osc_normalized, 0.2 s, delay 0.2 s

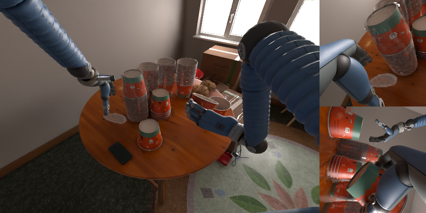R 705 -294 970, 98 1 -21, 5 96 28, 125, tips 27 1 198, 37 151 200, 7 153 199, -22 156 194. L 794 240 1004, 0 0 -100, -100 0 0, 154, tips 26 17 196, 37 -167 198, 7 -168 200, -22 -169 194. Head -5 39. Camera 108 -6 1515, 77 -6 -64, -8 -100 0

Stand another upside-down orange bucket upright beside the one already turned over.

[-0.001, -0.045, -0.316, -0.110, -0.113, 0.007, -0.43, 0.000, 0.000, 0.000, 0.000, 0.000, 0.000, 0.000, 0.000, 0.000, 0.000, 0.000, 0.000, 0.001, -0.009, 0.000, 0.003, 0.002, 0.000, -1.00, 0.000, 0.000, 0.000, 0.000, 0.000, 0.000, 0.000, 0.000, 0.000, 0.000, 0.000, 0.000, 0.000, 0.000]
